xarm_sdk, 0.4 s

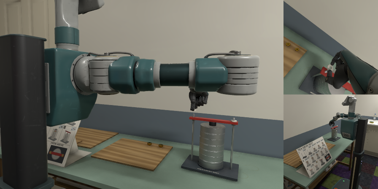R 534 -279 255, 1 2 -100, 100 8 1, 9, tips 18 30 107, 18 63 108, 6 45 63, -10 43 56, -22 42 51. Base. Camera -368 -553 416, 84 53 -10, 53 -85 2
arm.set_servo_cartesian([534.4, -279.0, 254.6, 179.4, -0.8, 94.7])
arm.set_gripper_position(80)
arm.move_thumb(17.7, 29.9, 106.6)
arm.move_index(17.9, 62.8, 107.8)
arm.move_middle(6.4, 45.0, 62.9)
arm.move_ring(-10.4, 43.1, 55.7)
arm.move_little(-22.0, 42.1, 50.9)
base.move(0.0, 0.0, 0.0)

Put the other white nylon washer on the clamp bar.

arm.set_servo_cartesian([533.8, -284.6, 255.0, 179.5, -0.4, 94.2])
arm.set_gripper_position(0)
arm.move_thumb(17.3, 32.5, 104.9)
arm.move_index(18.8, 57.5, 105.4)
arm.move_middle(6.4, 45.0, 62.8)
arm.move_ring(-10.6, 43.4, 55.5)
arm.move_little(-21.4, 41.4, 51.1)
base.move(0.0, 0.2, 0.0)
